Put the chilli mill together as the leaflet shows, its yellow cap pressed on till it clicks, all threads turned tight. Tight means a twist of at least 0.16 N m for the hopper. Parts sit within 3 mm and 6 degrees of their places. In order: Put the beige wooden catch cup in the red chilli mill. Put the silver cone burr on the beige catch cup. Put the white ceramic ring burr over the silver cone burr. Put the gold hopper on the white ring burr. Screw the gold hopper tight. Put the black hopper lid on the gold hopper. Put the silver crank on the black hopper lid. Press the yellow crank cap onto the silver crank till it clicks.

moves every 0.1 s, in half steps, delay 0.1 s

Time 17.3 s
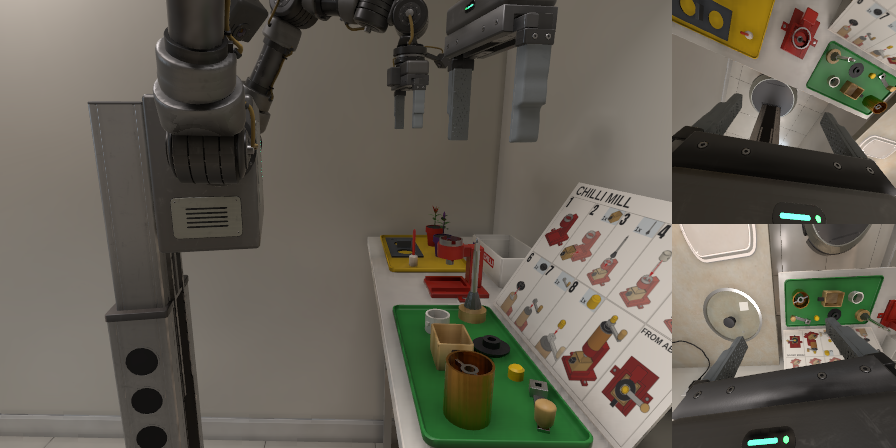C513 R539501346500600500484500599110e474428343 L541496472500600500516500401110e478421511

hold
B500500494
B500500481
R498500500 B500500468
R497500495 B500500465
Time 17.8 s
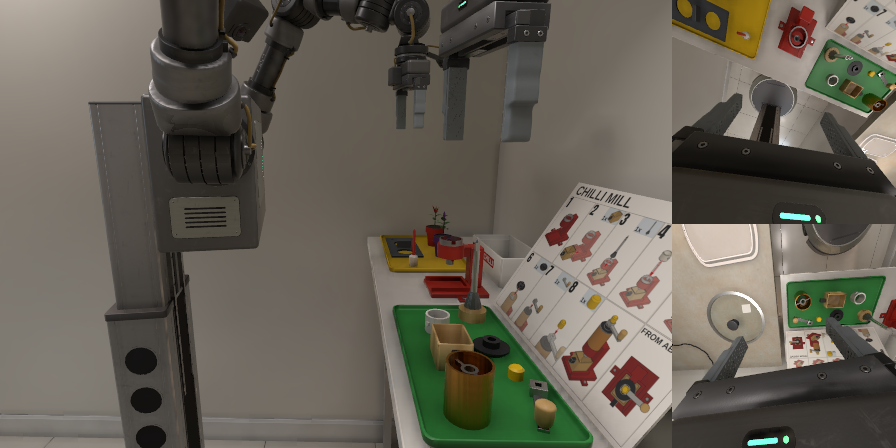C513 R535500343500600500487500599110e472428342 L541496469500600500513500401110e479421510

B500500476
hold
R502498507
hold
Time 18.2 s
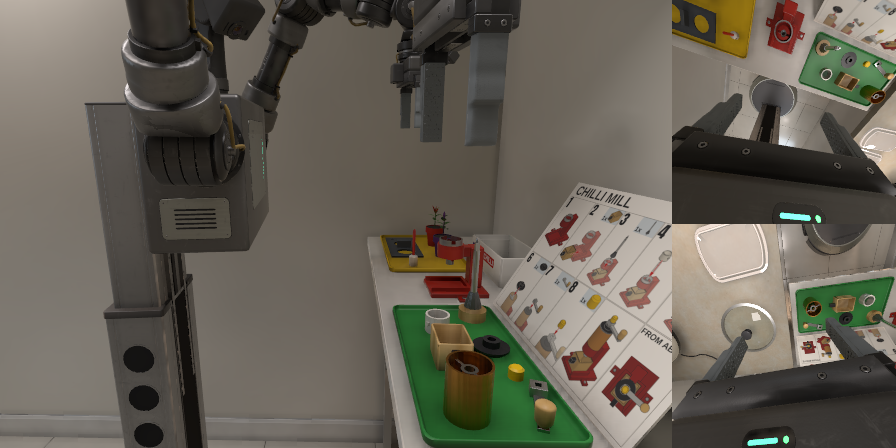C513 R527501336500600500493500600110e463428339 L541496461500600500507500400110e483421506

hold
hold
hold
hold
